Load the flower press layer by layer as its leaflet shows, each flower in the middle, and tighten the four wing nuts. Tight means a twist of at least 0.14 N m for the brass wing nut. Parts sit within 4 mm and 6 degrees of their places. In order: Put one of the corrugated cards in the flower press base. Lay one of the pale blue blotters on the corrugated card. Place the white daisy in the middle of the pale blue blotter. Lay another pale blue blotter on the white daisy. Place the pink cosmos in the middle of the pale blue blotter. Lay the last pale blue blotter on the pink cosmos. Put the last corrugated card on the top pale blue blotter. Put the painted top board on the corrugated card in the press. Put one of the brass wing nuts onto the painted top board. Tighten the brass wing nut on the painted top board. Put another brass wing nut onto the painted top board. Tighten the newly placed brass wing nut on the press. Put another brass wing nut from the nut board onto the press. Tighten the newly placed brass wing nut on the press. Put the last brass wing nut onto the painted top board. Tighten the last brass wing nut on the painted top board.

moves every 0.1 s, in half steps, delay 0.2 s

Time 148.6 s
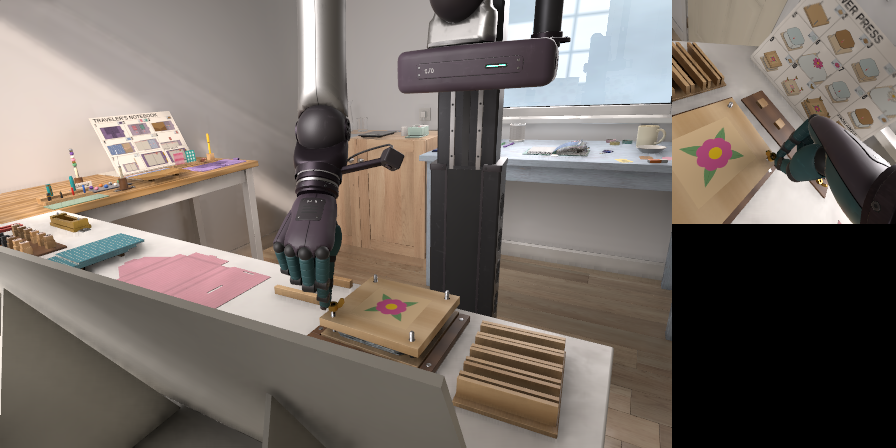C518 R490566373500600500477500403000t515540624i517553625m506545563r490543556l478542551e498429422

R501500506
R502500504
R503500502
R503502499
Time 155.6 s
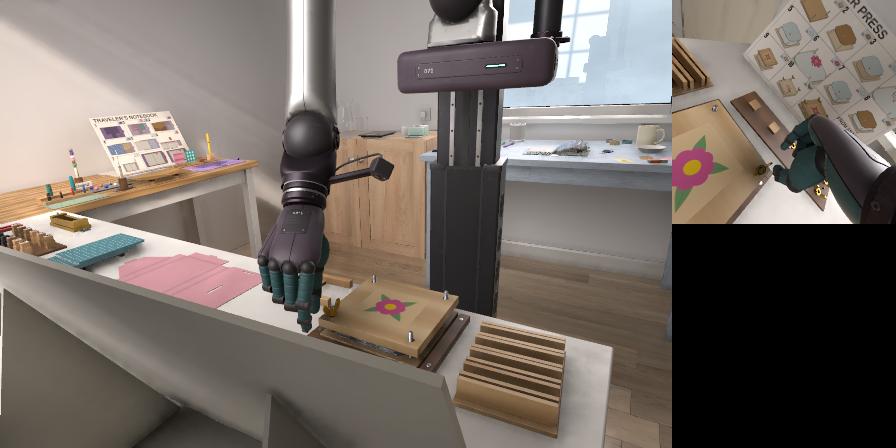C518 R486568369500600500477500403014t514528624i515570625m507543574r490540566l479539559e495433424

hold
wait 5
R512498510
R525498517
R539498514
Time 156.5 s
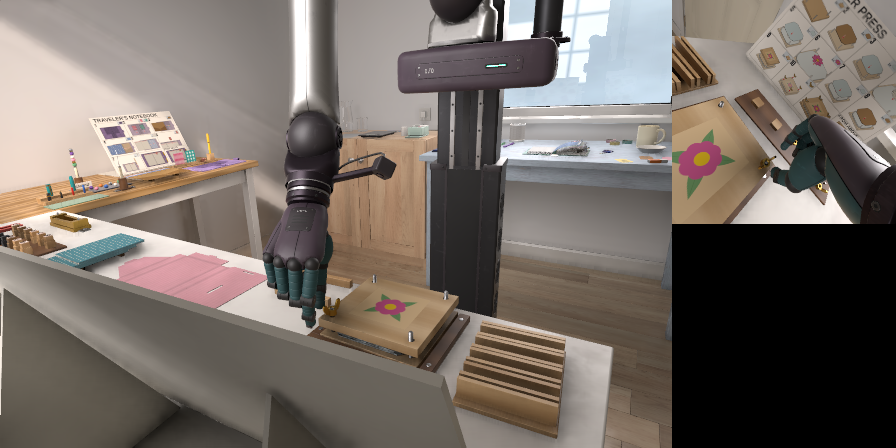C518 R487568370500600500477500403017t514525625i515570625m507543574r490540566l479539559e495432424

R543498500
R539500480
R528500468
R511500462t502501500
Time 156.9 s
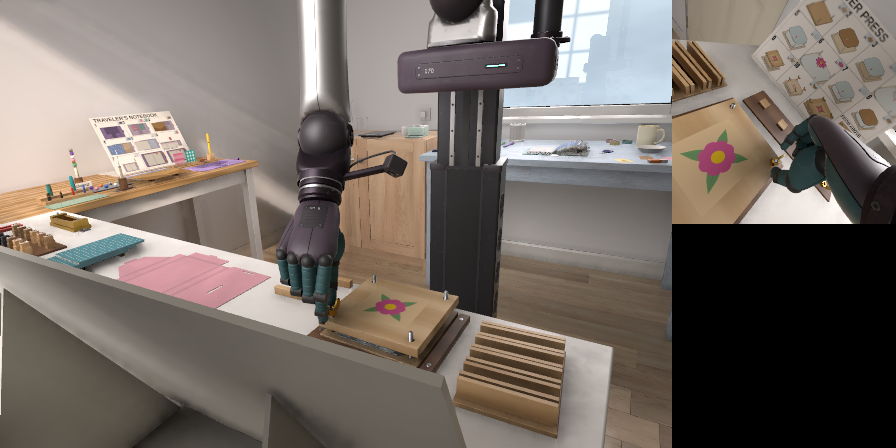C518 R492568372500600500477500403017t514525625i515570625m507543574r490540566l479539559e498431421

R492498461t503502500
R473498472t504504499
R458498484t503507499
R457498486t500510498
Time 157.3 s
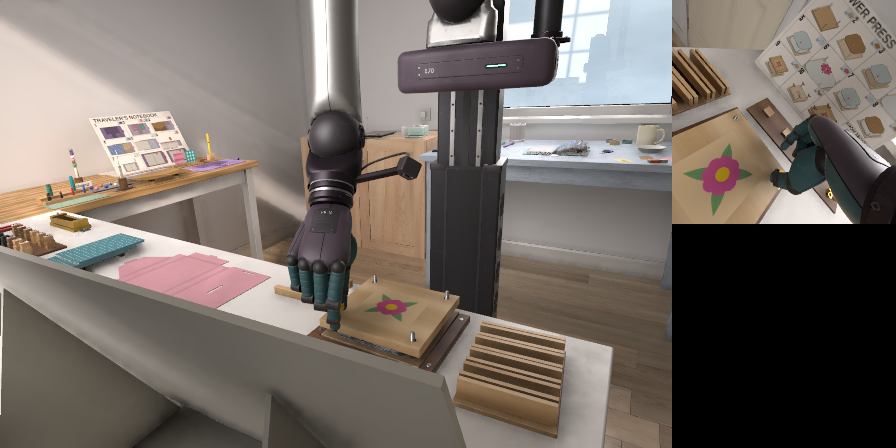C518 R494568367500600501477501403023t513519625i515570625m507543574r490540566l479539559e501431417

R461498484t495511498
R464498496
R470500516t492506499
R485500541t496499500
